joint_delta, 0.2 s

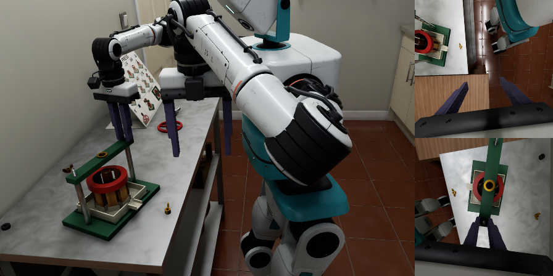R joints 108 18 -98 80 108 -91 5, 498 -68 194, 0 0 -100, 83 -56 0, 23. L joints 120 64 -77 123 125 -114 -32, 295 266 303, 0 0 -100, -98 18 0, 94. Torso joints 383. Base. Camera 343 866 641, -9 -88 -46, -99 14 -7

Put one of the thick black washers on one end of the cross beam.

R500500500500500500500513 B500500500
